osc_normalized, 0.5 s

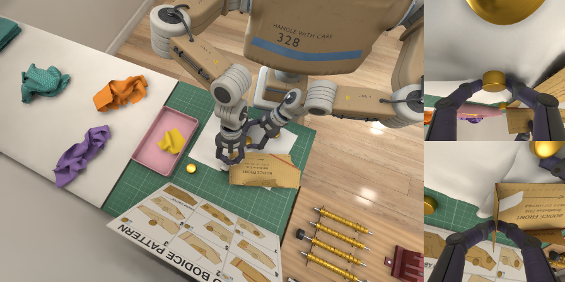R 509 -168 854, 33 7 -94, -21 98 0, 0, tips 0 -5 145, 0 7 146. L 399 -124 798, 34 -51 -79, 83 55 0, 28, tips 0 23 145, 0 -22 146. Base. Camera 674 -141 1522, -32 -15 -94, -24 97 -7

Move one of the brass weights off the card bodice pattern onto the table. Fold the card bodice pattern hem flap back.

[0.049, -0.039, 0.058, 0.001, -0.004, -0.179, 1.00, 0.000, 0.000, 0.000, 0.000, 0.000, 0.000, 0.000, 0.000, 0.000, 0.000, 0.000, 0.000, 0.78, 0.000, 0.000, 0.000, 0.000, 0.000, 0.000, 0.000, 0.000, 0.000]
